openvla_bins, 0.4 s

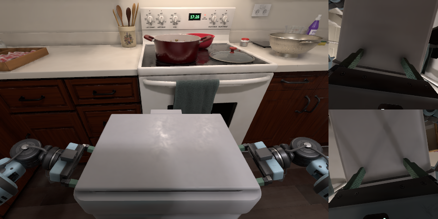R 232 193 479, -93 30 22, 0 58 -81, 108. L -217 196 478, 93 30 22, 0 -58 81, 108. Base. Head 0 35. Camera 1177, 0 -81 -58

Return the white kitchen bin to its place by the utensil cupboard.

128 128 128 128 128 128 251 128 128 128 128 128 128 249 128 141 128 128 128
